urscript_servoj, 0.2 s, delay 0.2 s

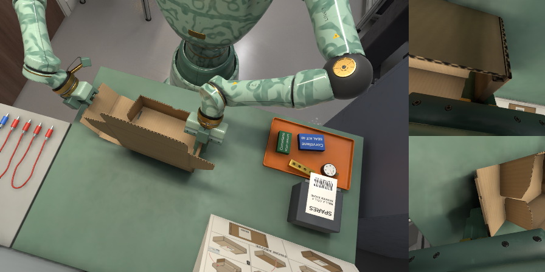R joints 54 49 -58 96 111 -81 57, 489 -188 810, 1 54 -84, 2 84 54, 0. L joints 100 30 -124 113 59 -72 125, 513 137 811, 52 -1 -85, 1 100 -1, 9. Torso joints 280. Base. Camera 741 188 1591, -34 -6 -94, -33 94 6
servoj([0.9417, 0.8547, -1.0038, 1.6710, 1.9431, -1.4054, 0.9963]) # right
rq_move(255) # right
servoj([1.7494, 0.5320, -2.1726, 1.9737, 1.0297, -1.2602, 2.1799]) # left
rq_move(235) # left
set_torso([0.280])
set_base([0.000, 0.000, 0.0000])

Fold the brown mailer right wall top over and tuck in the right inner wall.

servoj([1.0688, 0.8305, -1.0499, 1.7621, 1.9485, -1.5048, 1.2118]) # right
rq_move(162) # right
servoj([1.7373, 0.5259, -2.1742, 1.9611, 1.0258, -1.2515, 2.1815]) # left
rq_move(245) # left
set_base([0.000, 0.000, -0.0004])
